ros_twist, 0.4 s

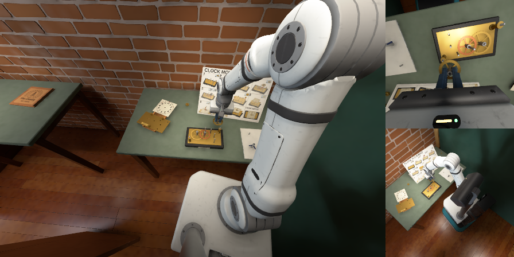R 453 149 139, 0 -1 -100, -12 99 -1, 12. Base. Camera -8 169 708, 53 15 -83, 27 -96 0

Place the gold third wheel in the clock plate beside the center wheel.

twist: {linear: {x: -0.049, y: 0.051, z: -0.043}, angular: {x: 0.00, y: 0.00, z: 0.00}}
gripper: {position: 0.000}
cmd_vel: {linear: {x: 0.000, y: 0.000}, angular: {z: 0.000}}
